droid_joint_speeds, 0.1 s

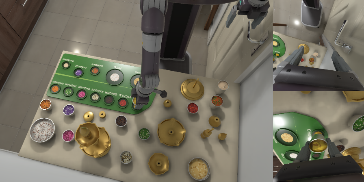R joints -2 69 20 56 -21 36 101, 564 -218 74, 4 -20 -98, 99 13 1, 54. L joints 0 1 12 142 0 25 0, 278 188 318, 0 0 -100, 0 100 0, 94. Torso joints 863. Base. Camera 914 -179 1007, -40 -5 -92, -9 100 -1

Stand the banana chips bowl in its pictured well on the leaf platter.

[0.05, 0.30, -0.07, -0.23, -0.01, -0.02, -0.04, 0.53, 0.00, 0.00, 0.00, 0.00, 0.00, 0.00, 0.00, 0.00, 0.000, 0.000, 0.000, 0.00]
